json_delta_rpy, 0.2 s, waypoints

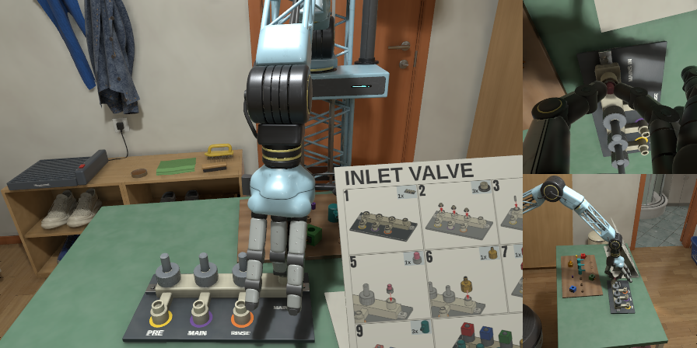R 859 -87 77, 7 0 -100, 99 -14 7, 7, tips 0 -16 176, 30 99 175, 0 15 178, -30 106 172. Base. Camera 1335 -63 458, -90 -10 -42, -9 99 -6

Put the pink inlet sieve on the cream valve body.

{"arm": {"position": {"x": -0.1, "y": -0.1, "z": -0.3}, "grip": 0.03, "thumb": {"thumb_x": 0.0, "thumb_y": -1.0, "thumb_z": 0.0}, "index": {"index_x": 0.0, "index_y": -1.0, "index_z": 0.0}, "middle": {"middle_x": 0.0, "middle_y": -1.0, "middle_z": 0.0}, "ring": {"ring_x": 0.0, "ring_y": 1.3, "ring_z": -0.6}}}
